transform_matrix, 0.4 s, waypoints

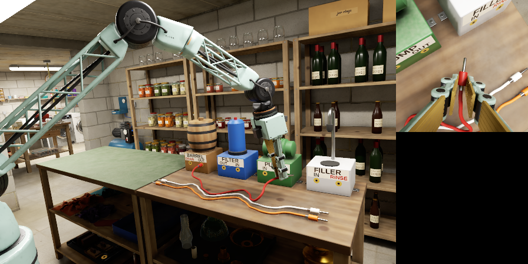R 836 -577 905, 17 -15 -97, -63 -77 0, 16. Base. Camera -120 -923 1263, 78 60 -17, 60 -80 -8
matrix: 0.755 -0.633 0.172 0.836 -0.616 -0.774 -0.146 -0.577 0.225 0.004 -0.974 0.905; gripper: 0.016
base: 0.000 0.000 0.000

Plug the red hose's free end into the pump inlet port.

matrix: 0.949 -0.233 0.213 0.849 -0.228 -0.973 -0.048 -0.503 0.218 -0.003 -0.976 0.897; gripper: 0.000
